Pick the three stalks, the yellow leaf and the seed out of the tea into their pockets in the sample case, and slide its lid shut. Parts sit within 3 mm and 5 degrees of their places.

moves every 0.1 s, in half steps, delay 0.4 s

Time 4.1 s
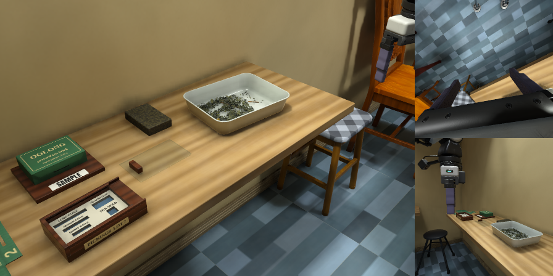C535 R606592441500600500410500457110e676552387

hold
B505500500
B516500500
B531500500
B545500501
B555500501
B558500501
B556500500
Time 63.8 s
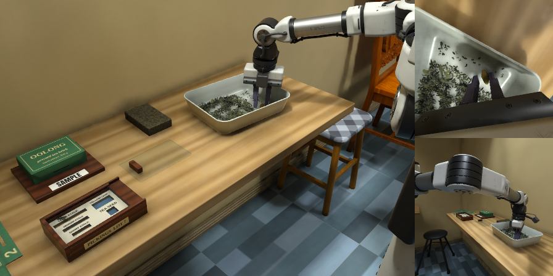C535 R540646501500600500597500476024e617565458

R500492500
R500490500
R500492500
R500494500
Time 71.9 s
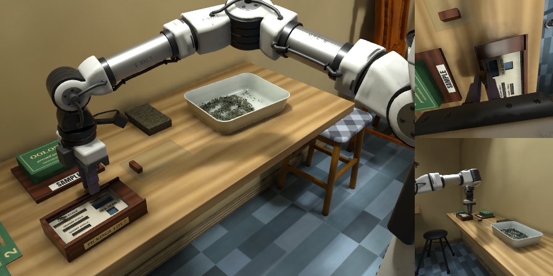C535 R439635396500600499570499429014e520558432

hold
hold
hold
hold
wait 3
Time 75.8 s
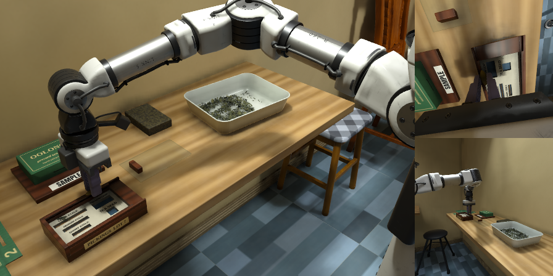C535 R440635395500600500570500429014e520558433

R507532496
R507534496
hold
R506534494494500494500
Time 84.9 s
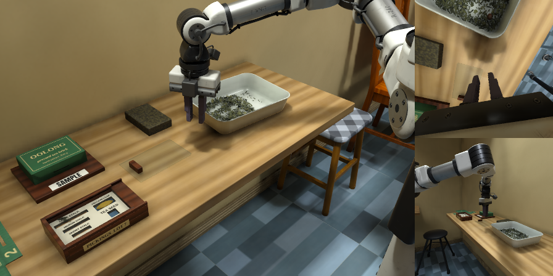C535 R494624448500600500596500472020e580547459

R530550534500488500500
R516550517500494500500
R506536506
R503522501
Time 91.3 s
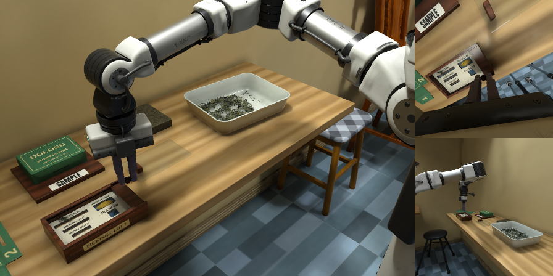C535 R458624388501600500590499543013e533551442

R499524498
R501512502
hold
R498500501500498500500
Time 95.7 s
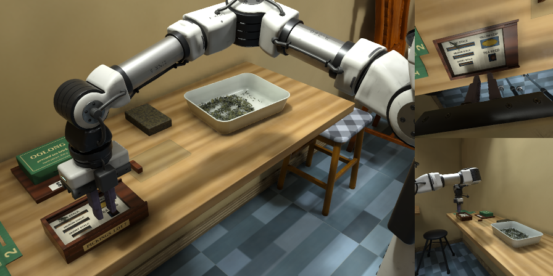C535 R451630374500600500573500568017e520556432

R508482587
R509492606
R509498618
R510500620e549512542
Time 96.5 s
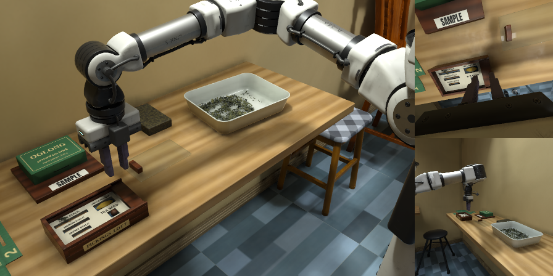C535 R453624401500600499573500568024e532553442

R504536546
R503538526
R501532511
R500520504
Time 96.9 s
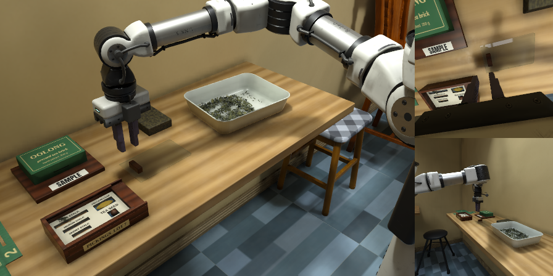C535 R455626422500600499573500568024e540556449

R498508501
R500504500
hold
hold
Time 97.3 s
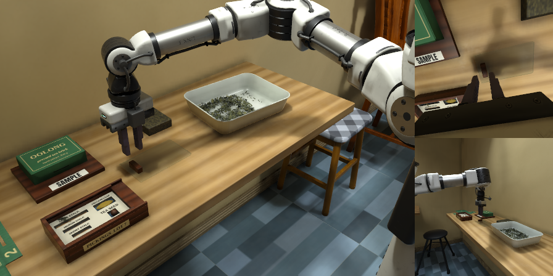C535 R455633427500600499573500568024e542560451

hold
R499510498
R501522497
R503536496
R504544498
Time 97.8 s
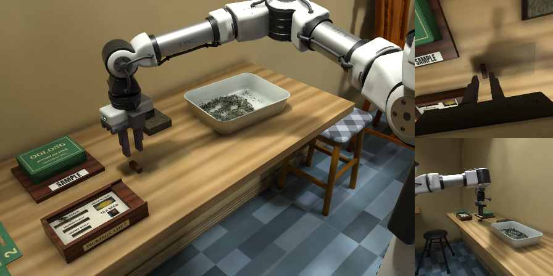C535 R455634427500600499573500568024e542561451

R502540499
R500532500
R500522500
R500512500
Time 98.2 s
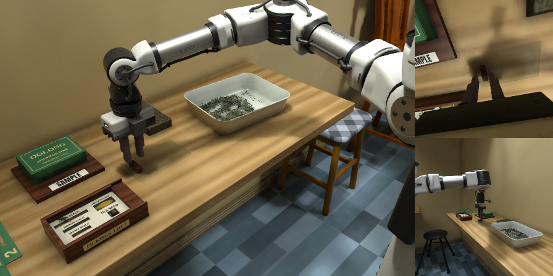C535 R456639427500600499573500568024e542563451

R500506500
R500502500
hold
hold
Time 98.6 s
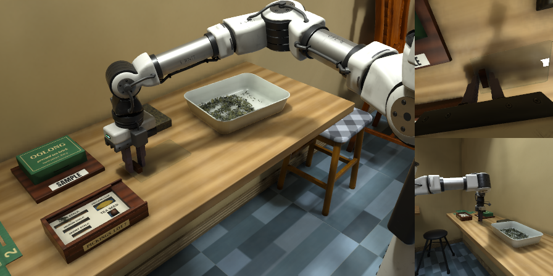C535 R456645427500600499573500568024e541566451

R500500500502498499476
hold
R500500500500500500500
hold
hold
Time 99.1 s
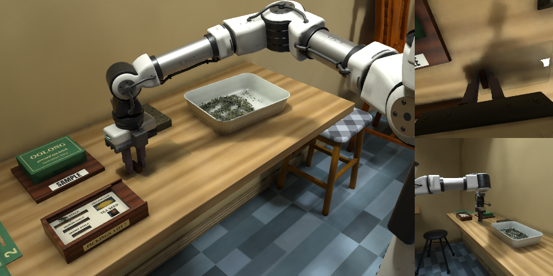C535 R456646427500600500573500568024e541567451

hold
hold
hold
hold
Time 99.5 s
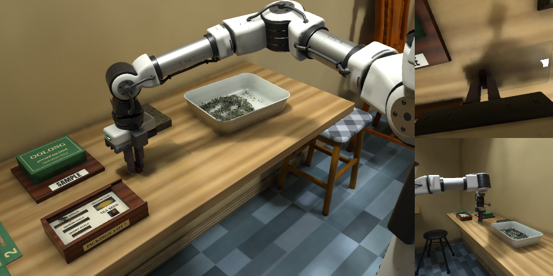C535 R456646427500600500573500568013e541567451

hold
R500488500
R500474500500498500500
R500454500500492500500
R504444498500482500500
R506452499500464500500
R509466500500450500500
R515478499500442500500
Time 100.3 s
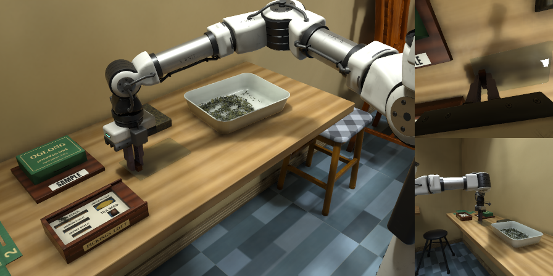C535 R456643427500600500573500569013e541565451

R519482497500438500500
R521486498499434498500
R523490497499432498500
R528494497500432500500
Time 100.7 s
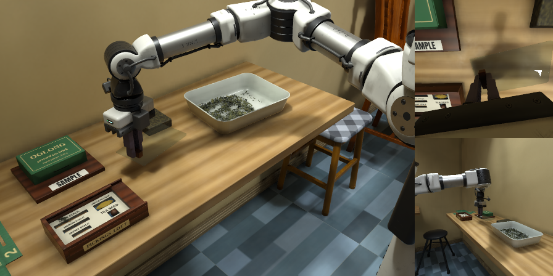C535 R457634427500600500554500584013e543561452

R528496497500432500500
R528498497499430498500
R528500497499430498500
R528502497500430500500
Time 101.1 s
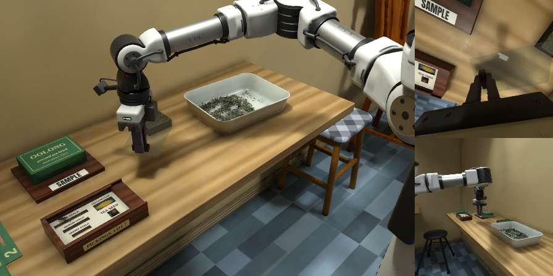C535 R461630426500600499510501600013e547560453

R529500498500432500500
R529500496499432498500
R529500496499430498500
R528500497500430500500
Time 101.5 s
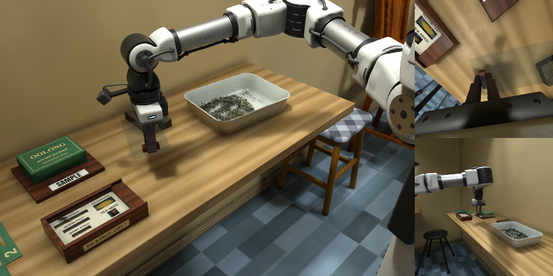C535 R467630425501600499460501592013e552560456

R529500498500430500500
R528500497500430500500
R529500498499432498500
R528498497499432498500
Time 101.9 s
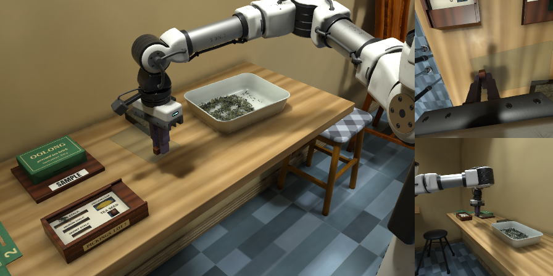C535 R473630425501600499420502560013e557561458

R528498497500430500500
R526500497502432499500
R527502499502434499500
R524504498500442500500
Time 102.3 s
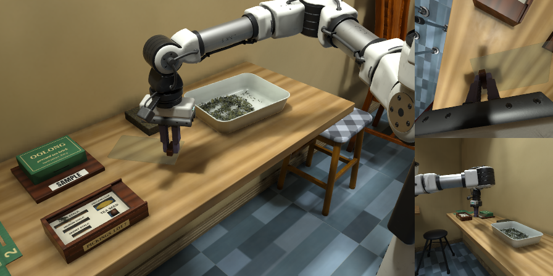C535 R479630424502600500401502514013e562562459

R521506498500450500500
R517512498499458498500
R511516499499468498500
R504518500500480500500
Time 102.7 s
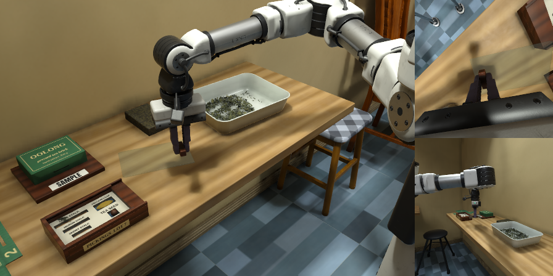C535 R485630424502600501407502465013e566562460

R502516499500490500500
R500510500500496500500
R500506500
R500502500
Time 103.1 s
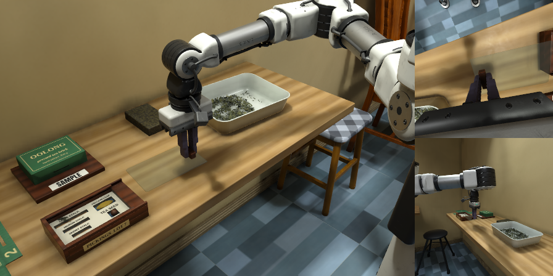C535 R489633423502600501422503437013e569564461

hold
hold
R495500496
R489500492501498502500
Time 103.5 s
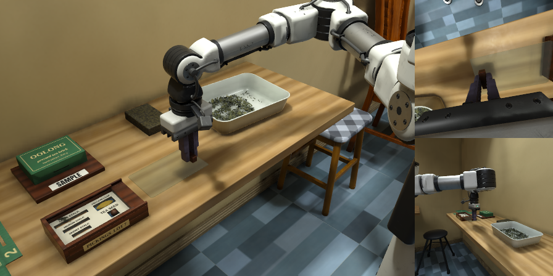C535 R489635423502600502425503433013e569565461

R484500488
R484500486
R485504485
R485506485
R484506486
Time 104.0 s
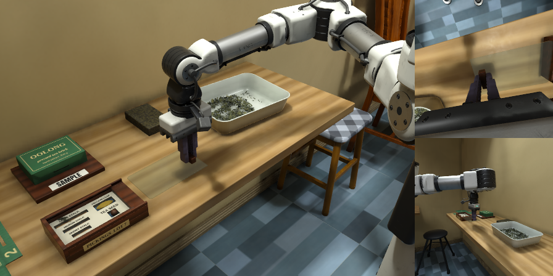C535 R488635423502600502426503433013e568565461

R484504486e479512495
R484504486
R483502484
R483502484
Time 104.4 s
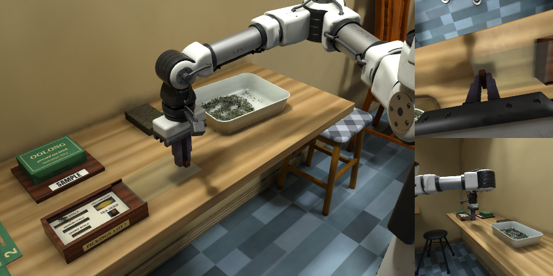C535 R485636420501600502426502433013e563565460

R483502484
R487502489500500500500
R490502490
R493500495
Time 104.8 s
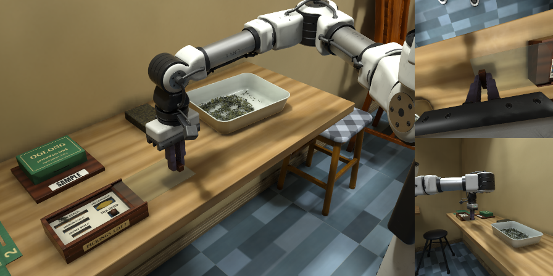C535 R481636416501600501426501433013e559567459

hold
hold
hold
R500500500502500499510
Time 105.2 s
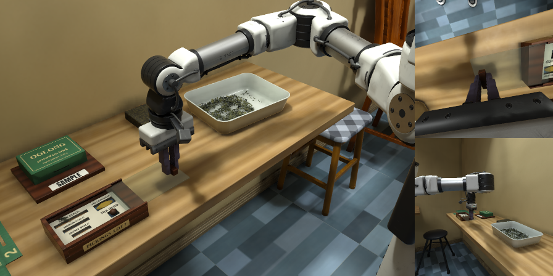C535 R478636414501600501426501433013e556568458

R500500500502500499505
hold
R501502502500500500500
hold
hold
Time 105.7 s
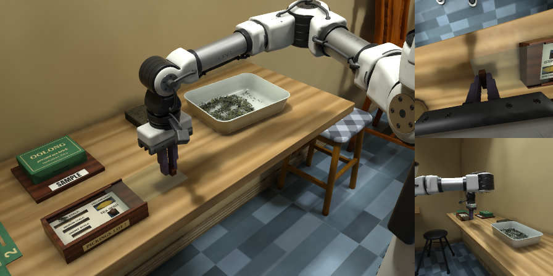C535 R478636413501600501426502433013e555567458

hold
hold
R495500496
R490500490
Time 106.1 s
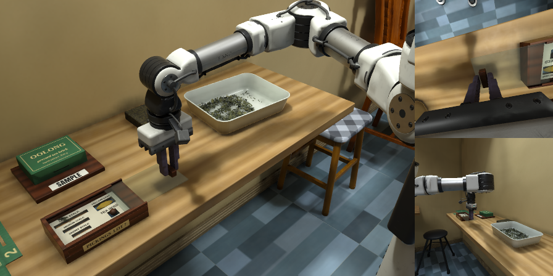C535 R478637414501600501426501433018e555568458

R483498484
R477498478
R470498473
R464498467
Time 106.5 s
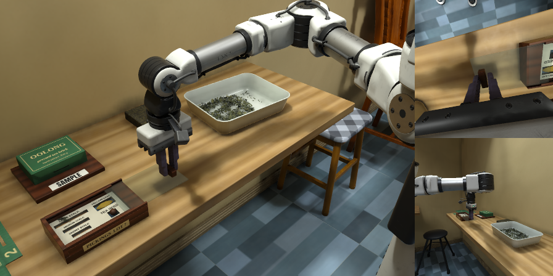C535 R477636413501600501426502433018e555568458

R458498464498500501500
R454498461
R456498460
R459498461
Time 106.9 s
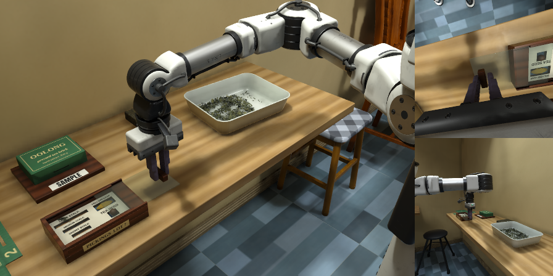C535 R472636408501600501426502433018e549568455

R461498466499500503500
R466500471
R472500477
R478500480
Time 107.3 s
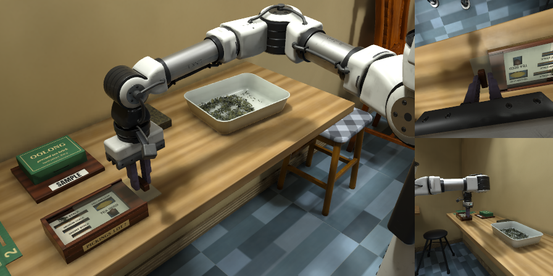C535 R463636400501600501426501433018e539568450

R484500486
R488500490
R492500493
R494500494
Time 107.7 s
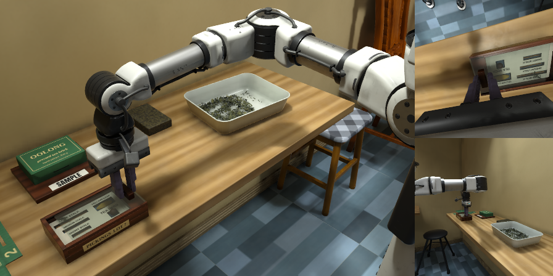C535 R456635394500600500426500433018e531569445

hold
hold
hold
hold
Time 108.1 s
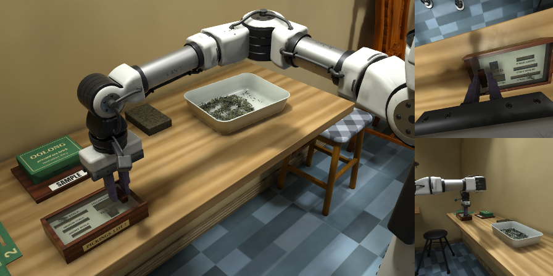C535 R454635392500600500426500433018e529569443

R501496502500500500512
R502490504
R502476504
R501460502
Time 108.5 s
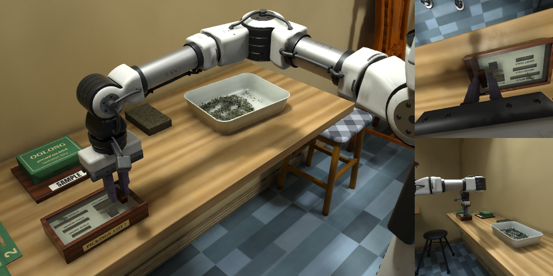C535 R454635392500600500426500433018e528569442

R500446500
R500440500
R500444500
R500454500
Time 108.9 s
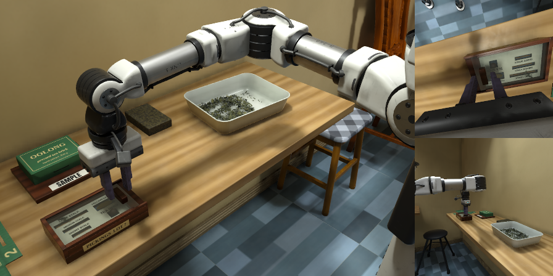C535 R454632392500600500426500433030e529568443

R500470500
R500484500
R500492500
hold
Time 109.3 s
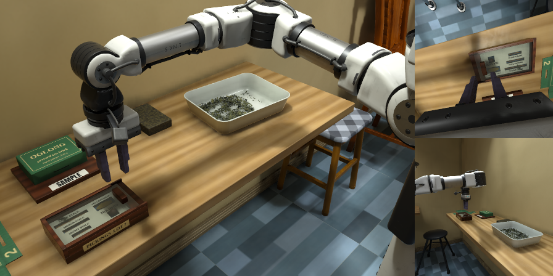C535 R454620392500600500426500433030e529562442

hold
hold
R500500500
hold
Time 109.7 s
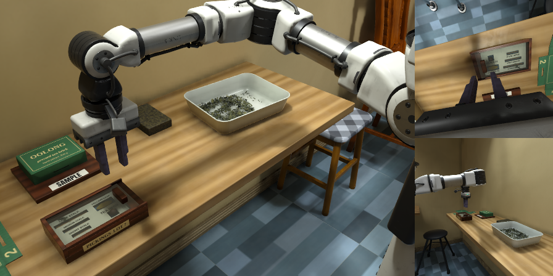C535 R454617392500600500426500433030e530559442

hold
hold
hold
hold
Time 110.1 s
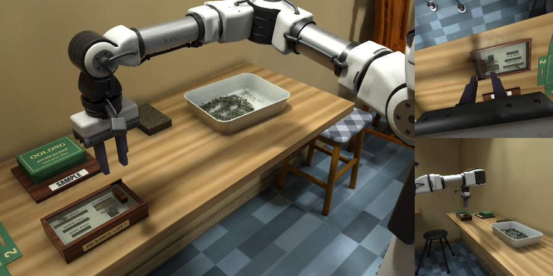C535 R454617392500600500426500433030e530559442

hold
hold
hold
hold
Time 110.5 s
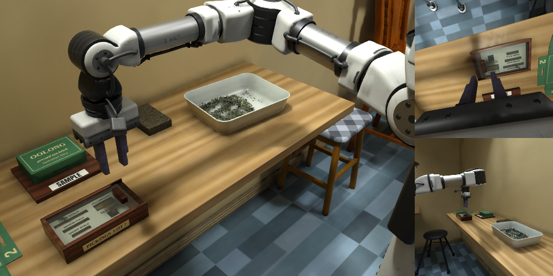C535 R454617392500600500426500433030e530559442

done
